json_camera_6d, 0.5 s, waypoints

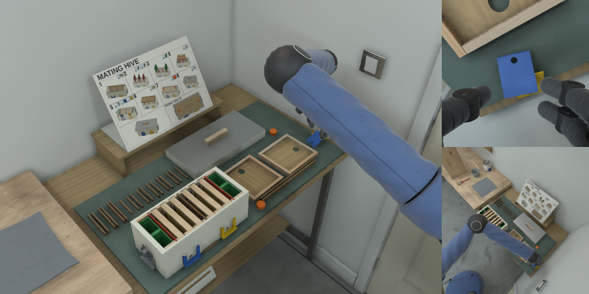R 388 -71 1730, 20 64 74, -23 -71 67, 54, tips 0 -39 177, 15 38 178, -15 38 178. Base. Camera 1189, -1 -75 -66
{"arm": {"position": [0.388, -0.071, 1.730], "rotation": [-0.953, 0.303, -0.003, -0.227, -0.706, 0.671], "gripper": 0.054, "thumb": [0.000, -0.039, 0.177], "index": [0.015, 0.038, 0.178], "middle": [-0.015, 0.038, 0.178]}, "base": [0.000, 0.000, 0.000]}

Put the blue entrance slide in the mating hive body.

{"arm": {"position": [0.402, -0.078, 1.741], "rotation": [-0.932, 0.357, -0.068, -0.317, -0.704, 0.636], "gripper": 0.055, "thumb": [0.000, -0.040, 0.177], "index": [0.015, 0.038, 0.178], "middle": [-0.015, 0.038, 0.178]}, "base": [0.000, 0.000, 0.000]}
